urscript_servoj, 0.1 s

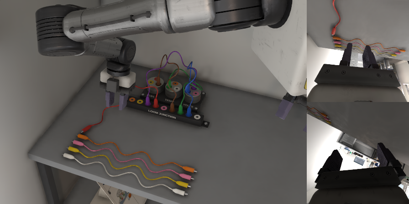R joints -31 5 -15 124 41 -103 33, 126 -67 983, -36 61 -71, -31 -79 -53, 94. L joints 58 56 -103 93 68 -68 9, 388 391 953, -21 16 -96, -60 -80 0, 31. Torso joints 680. Base. Camera -582 568 1827, 71 -22 -66, -29 -96 0
servoj([-0.5452, 0.0826, -0.2534, 2.1629, 0.7101, -1.7937, 0.5692]) # right
rq_move(0) # right
servoj([1.0094, 0.9804, -1.7993, 1.6267, 1.1917, -1.1887, 0.1636]) # left
rq_move(171) # left
set_torso([0.680])
set_base([0.000, 0.000, 0.0000])

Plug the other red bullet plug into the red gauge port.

servoj([-0.5447, 0.0831, -0.2531, 2.1600, 0.7103, -1.7922, 0.5675]) # right
servoj([1.0495, 0.9001, -1.8806, 1.4544, 1.2128, -1.3170, -0.0419]) # left
set_torso([0.681])
set_base([0.000, 0.000, -0.0005])
